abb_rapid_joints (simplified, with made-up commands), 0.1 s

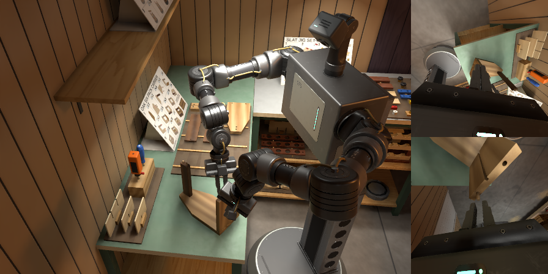R joints 87 5 -90 98 -69 -7 -81, 473 77 256, 5 37 -93, -99 13 0, 14. L joints 115 41 -120 122 -54 0 30, 499 223 307, 20 -23 -95, 63 -72 31, 0. Torso joints 906. Base. Camera 745 919 1264, -19 -74 -65, -96 27 -3
T_ROB_R: MoveAbsJ [86.8,5.0,-89.7,98.1,-68.7,-7.0,-81.3], v10, fine, tool0;
T_ROB_R: g_MoveTo 14.1;
T_ROB_L: MoveAbsJ [115.2,41.4,-120.4,121.8,-53.6,0.3,29.7], v10, fine, tool0;
T_ROB_L: g_MoveTo 0.0;
Set_torso [906.2];
Set_base [0.0,0.0,0.0];

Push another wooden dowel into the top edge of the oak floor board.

T_ROB_R: MoveAbsJ [86.7,5.0,-89.7,98.1,-68.7,-7.1,-81.3], v10, fine, tool0;
T_ROB_R: g_MoveTo 1.6;
T_ROB_L: g_MoveTo 5.0;
